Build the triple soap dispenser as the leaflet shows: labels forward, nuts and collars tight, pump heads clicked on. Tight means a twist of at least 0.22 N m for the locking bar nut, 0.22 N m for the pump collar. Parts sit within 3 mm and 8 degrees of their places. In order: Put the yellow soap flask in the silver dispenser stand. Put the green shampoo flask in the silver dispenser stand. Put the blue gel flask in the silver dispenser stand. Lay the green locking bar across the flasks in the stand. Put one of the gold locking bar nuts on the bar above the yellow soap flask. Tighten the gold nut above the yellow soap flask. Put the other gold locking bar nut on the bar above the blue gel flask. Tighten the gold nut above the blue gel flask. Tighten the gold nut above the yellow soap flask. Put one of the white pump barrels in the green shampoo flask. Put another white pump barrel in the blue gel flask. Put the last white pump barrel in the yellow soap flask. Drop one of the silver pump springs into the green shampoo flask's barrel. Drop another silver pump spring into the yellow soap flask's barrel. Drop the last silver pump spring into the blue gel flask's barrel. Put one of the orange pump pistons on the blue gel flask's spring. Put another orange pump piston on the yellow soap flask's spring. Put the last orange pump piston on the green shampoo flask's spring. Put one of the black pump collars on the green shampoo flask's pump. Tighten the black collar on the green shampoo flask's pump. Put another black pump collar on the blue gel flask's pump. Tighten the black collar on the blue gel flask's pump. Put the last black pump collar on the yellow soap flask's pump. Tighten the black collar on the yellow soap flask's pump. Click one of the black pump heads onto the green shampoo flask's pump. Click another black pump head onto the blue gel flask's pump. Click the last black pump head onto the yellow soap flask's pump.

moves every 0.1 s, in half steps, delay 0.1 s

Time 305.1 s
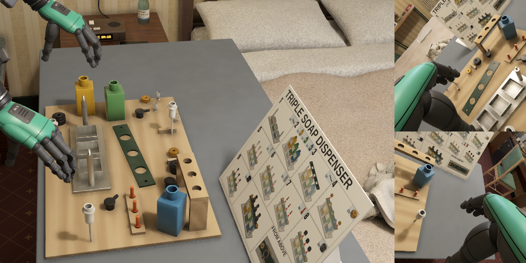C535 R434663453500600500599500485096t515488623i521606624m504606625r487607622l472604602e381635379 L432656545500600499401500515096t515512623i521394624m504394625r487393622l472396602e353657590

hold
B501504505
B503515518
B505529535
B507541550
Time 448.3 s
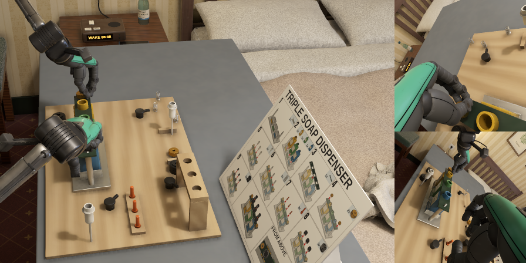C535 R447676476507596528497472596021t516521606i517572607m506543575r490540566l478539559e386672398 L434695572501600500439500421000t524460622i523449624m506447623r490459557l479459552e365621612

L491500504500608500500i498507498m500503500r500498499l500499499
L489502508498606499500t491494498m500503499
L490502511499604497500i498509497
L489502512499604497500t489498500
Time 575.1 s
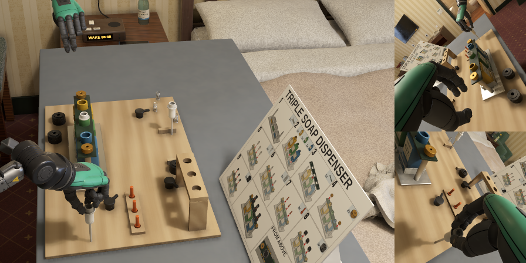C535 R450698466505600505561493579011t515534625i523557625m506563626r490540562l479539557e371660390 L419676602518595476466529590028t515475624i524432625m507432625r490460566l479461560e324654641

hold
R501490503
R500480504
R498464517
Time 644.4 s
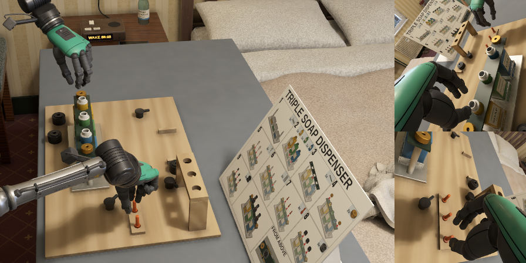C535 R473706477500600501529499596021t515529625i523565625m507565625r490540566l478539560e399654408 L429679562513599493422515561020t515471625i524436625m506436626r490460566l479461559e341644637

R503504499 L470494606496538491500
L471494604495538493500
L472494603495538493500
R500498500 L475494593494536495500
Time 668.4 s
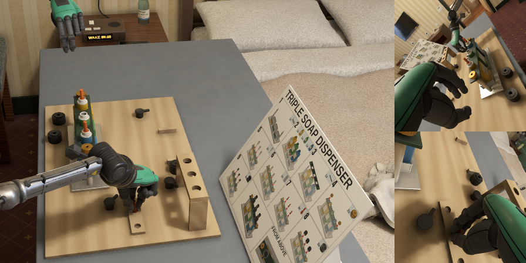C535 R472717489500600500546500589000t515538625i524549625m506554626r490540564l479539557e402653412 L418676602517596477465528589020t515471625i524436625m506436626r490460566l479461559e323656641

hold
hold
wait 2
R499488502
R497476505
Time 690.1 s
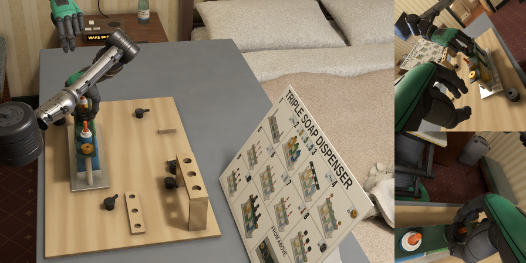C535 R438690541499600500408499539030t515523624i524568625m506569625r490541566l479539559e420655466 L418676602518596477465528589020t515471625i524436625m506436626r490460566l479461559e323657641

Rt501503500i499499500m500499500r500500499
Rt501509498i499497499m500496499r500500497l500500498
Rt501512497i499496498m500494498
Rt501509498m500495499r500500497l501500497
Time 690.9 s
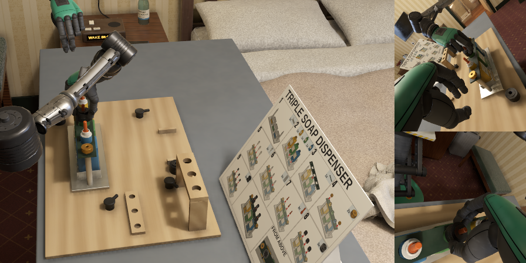C535 R438690541499600500417500556028t515525624i523567625m506569625r491541561l479540555e420655462 L418676602518596477465528589020t515471625i524436625m506436626r490460566l479461559e323657641

R499500497500602500500t502515496i499493498m500492497r499500497l500500498e488486401
R500500500500606500500l500501498
R500502500500604500500i499492498r500501497l500501498e476458425
R500502500502602501500r500501498
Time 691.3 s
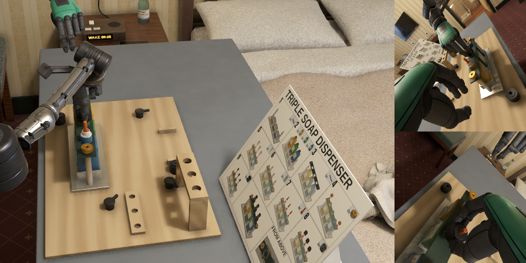C535 R438690541500600499476501597027t515526624i524567625m507569625r490540558l479540553e418652443 L418676602518596477465528589020t515471625i524436625m506436626r490460566l479461559e323656641

R500500500502600501500l500501499
R500500500500598500500r500501499l500501499
R500500500498596499500
R499500502498598499500e487436534
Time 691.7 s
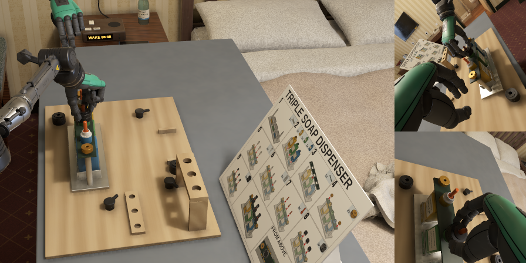C535 R437690541499600500545500589027t515526624i524567625m507569625r490542556l478542551e413640436 L418676602517596477465528589020t515471625i524436625m506436626r490460566l479461559e323656641

R499500502500600500500m499492498r499501499
R500502500500602500500
R502500501498604499500e494454587
R502500501498606499500
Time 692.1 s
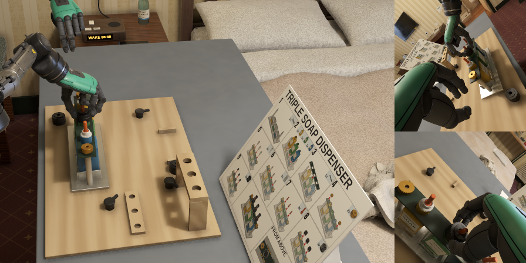C535 R438690542499600501593500536027t515526624i524567625m506568625r490542556l478542551e412629445 L418676602517596477465528589020t515471625i524436625m506436626r490460566l479461559e323656641

R502502501498606499500
R502500501499606502500e492490604
R500500500499604502500
R500500500497604501500
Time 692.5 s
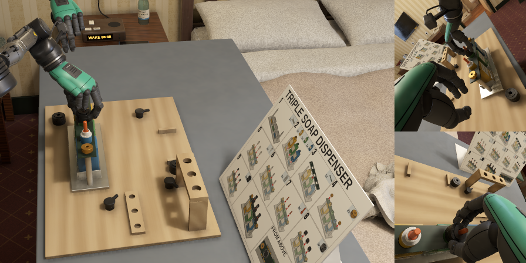C535 R438690542500600501592500461027t515525624i524566625m506568625r490542556l478542551e410624465 L418676602518596477465528589020t515471625i524436625m506436626r490460566l479461559e323657641

R500500500497604501500e492524586 L500500500
R500500500499604502500e501544572
R500500500501606503500e497542566
R499502497499606502500e479516563
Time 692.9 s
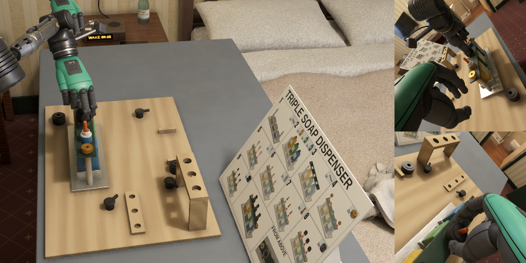C535 R439690542500600500540500408027t514525624i524566625m506568625r490542556l478542551e409629482 L418676602518596477465528589020t515471625i524436625m506436626r490460566l479461559e323656641

R498500499499596502500e467496564
R500500500499578502500e469496552
R500500500502556501500e480498535
R500498500502528501500
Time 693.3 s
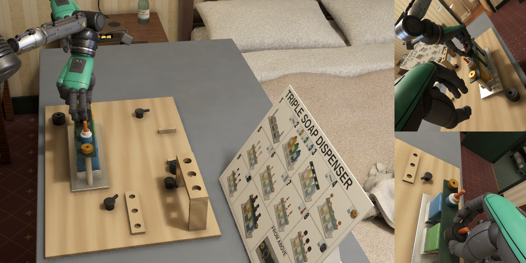C535 R438690541499600499476499403027t514525624i524566625m506568625r490542556l478542551e404631495 L418676602518596477465528589020t515471625i524436625m506436626r490460566l479461559e323656641

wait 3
Rt501509498i500496499m500495498
Rt500502500i500499500m500499500
Rt500499500i500501500m500501500
Rt500499500i500502500m500502500
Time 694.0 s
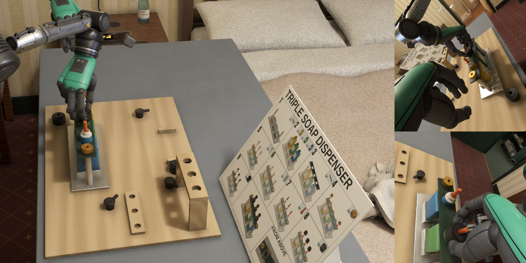C535 R438690541499600500469500405029t514524624i524567625m506569625r490542556l478542551e402631497 L418676602518596477465528589020t515471625i524436625m506436626r490460566l479461559e323656641

R500500500t500498500i500502500m500502500
Rt500498500i500503500m500503500
Rt500497500i500503500m500503500
hold
Ri500503500r500500503l500498504
Rt501499500r500499503l500499503
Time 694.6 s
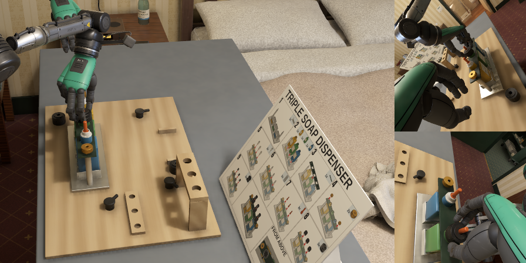C535 R439690541499600500469500405036t514521624i524571625m506573625r490542556l478542551e403631497 L418676602517596477465528589020t515471625i524436625m506436626r490460566l479461559e323656641

R500498500500492500500r500498507l501498506
R500496500500470500500r500499504l501499504e507496486
R498494499500444500500r500500504l500500503e516494468
R497496501500418500500r500500502l500500502e527500451
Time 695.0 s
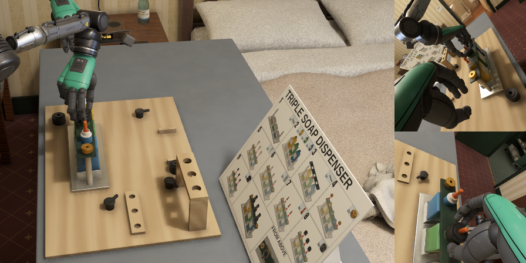C535 R439690542499600500478500402038t515520624i524573625m506573625r490541562l478539557e403630496 L418676602517596477465528589020t515471625i524436625m506436626r490460566l479461559e323656641

R498498504501402498500r500500502e534506439
R500496504501398498500r500500502e529500431
R499496502501398498500l501500501e514478433
R497498501501398498500
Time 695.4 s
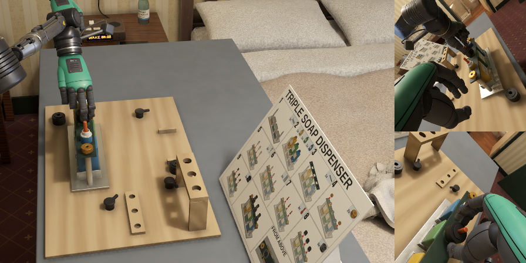C535 R438689542499600500544500410038t515520624i524573625m506573625r490541565l478539559e409631484 L418676602517596477465528589020t515471625i524436625m506436626r490460566l479461559e323656641

R496500500501396498500r500499501
R496500500500396500500
R498500499500398500500
R499500497500398500500
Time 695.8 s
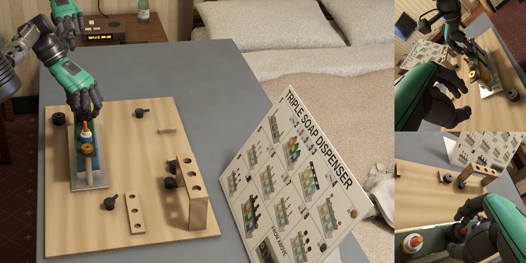C535 R438689543500600500594500465039t515520624i524573625m506573625r490540566l479539559e411627467 L418676602518596477465528589020t515471625i524436625m506436626r490460566l479461559e323656641

R499500497500396500500e506522402
R499500497502396501500
R499500497502398501500e499536414
R499502497502398501500
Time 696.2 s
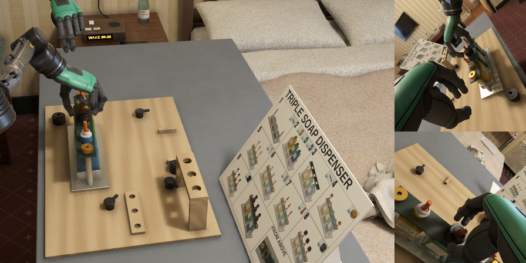C535 R437689542500600499592500540039t515520624i524573625m506573625r490540566l479539559e413631447 L418676602518596477465528589020t515471625i524436625m506436626r490460566l479461559e323656641

R502500496502398501500
R504500497501402503500
R504500497501404503500
R501502498501404503500e518554514
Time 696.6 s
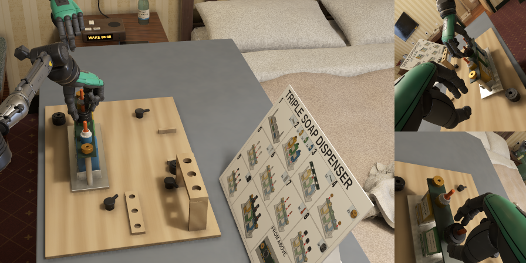C535 R437689542501600499541500591039t515520624i524573625m506573625r490540566l479539559e414642436 L418676602518596477465528589020t515471625i524436625m506436626r490460566l479461559e323656641

R501502498501402503500
R500502500501400503500
R502500501501396503500e520530575
R500502500499394502500
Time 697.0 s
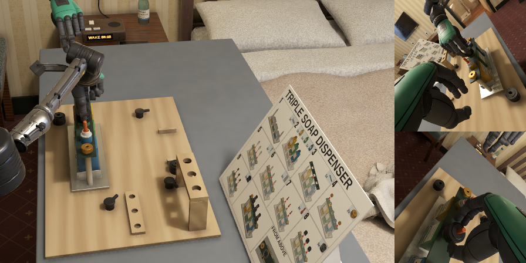C535 R438689541501600500471500596039t515520624i524573625m506573625r490540566l479539559e418652442 L418676602518596477465528589020t515471625i524436625m506436626r490460566l479461559e323657641

R500502500499398502500
R497506501498414504500e503500591
R499504502499436502500t500503500i500497500m500497500
R500502500497464501500t500505500i500495500m500495500
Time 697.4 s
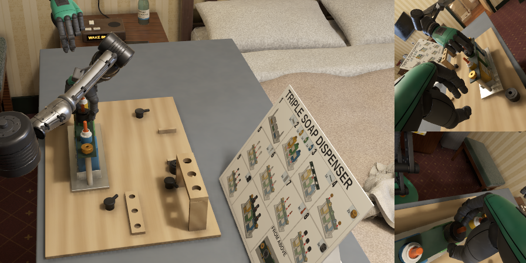C535 R438690541500600501415500553039t515520624i524573625m506573625r490540566l479539559e420655461 L418676602517596477465528589020t515471625i524436625m506436626r490460566l479461559e323656641

Rm500495500
Rt500504500i500495500m500495500
Rt500501500i499499500m500499500
R500500500500500500500t501507498i499496499m500496498r500500498l500500499
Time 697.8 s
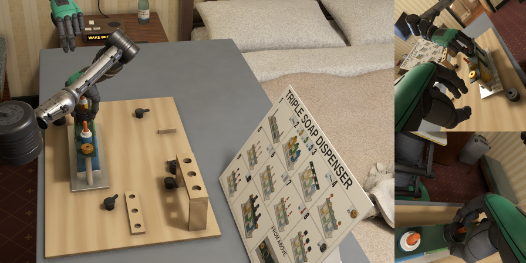C535 R438690541500600500408500539031t515523624i524569626m506569626r490540566l479539559e420654467 L418676602518596477465528589020t515471625i524436625m506436626r490460566l479461559e323656641

Rt501514497i499494498m500494497r500500497l500500497
Rt501515496i499493498m500493497l501500497
R499500497500504500500t501515496i499492498r500500497
R498500499500524500500m500493498r500500497l501501498
R498500499500548500500t501514497l500500498e502496445
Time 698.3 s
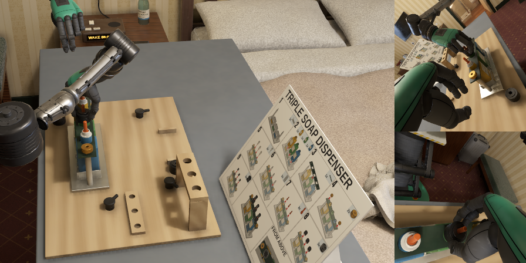C535 R438691541500600500409500542028t515526624i524568625m506568625r490540562l479539556e420654466 L418676602517596477465528589020t515471625i524436625m506436626r490460566l479461559e323656641

R499500497500574500500t502514497r500500497l500500498
R498500499500594500500t503514497l500500498
R498500499500604500500r500501497l500501498e485480402
R498500499502604501500
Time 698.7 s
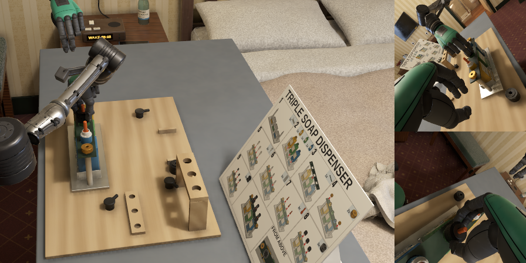C535 R438691541500600499446501584027t513526624i524568625m506568625r490540559l479540554e420654452 L418676602517596477465528589020t515471625i524436625m506436626r490460566l479461559e323656641

R498500499503602499500
R497500501501602498500t504514497r500501498l500501498e474442450
R497500501500600500500
R499500502502596501500
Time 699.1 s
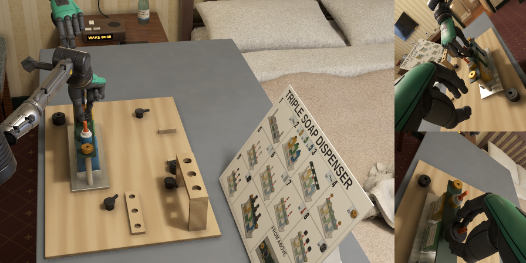C535 R438691541500600499517501598027t514525624i524568625m506568625r490541557l478541552e415645437 L418676602517596477465528589020t515471625i524436625m506436626r490460566l479461559e323656641

R498500504501596498500r500502499
R498500504501598498500e487438538
R498500504500602500500
R500500504498604499500
